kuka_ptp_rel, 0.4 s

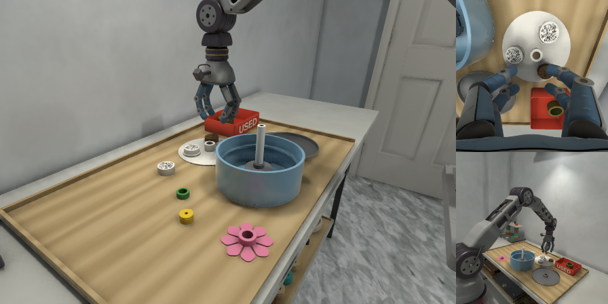R joints -4 43 81 0 56 2, 948 44 116, -1 0 -100, 100 4 -1, 46, tips 18 -31 147, 18 31 147, -18 31 146, -18 -31 146. Torso joints 361. Base. Camera 509 640 362, 50 -75 -44, -83 -56 1

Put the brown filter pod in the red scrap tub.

PTP_REL {A1 1.66, A2 7.09, A3 -7.13, A4 0.04, A5 0.35, A6 -26.03}
